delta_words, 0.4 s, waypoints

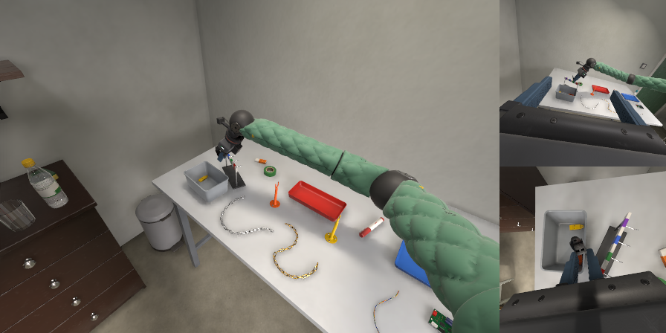R -113 528 736, -42 88 24, 51 1 86, 17. L -508 250 341, 71 7 70, 70 -6 -71, 110. Camera 690, 0 62 79, 100 0 0

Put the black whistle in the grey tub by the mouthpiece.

R left 52 down 33 near 54 tipnear 1 cw 15 tipright 2 close 17 L right 0 tipaway 0
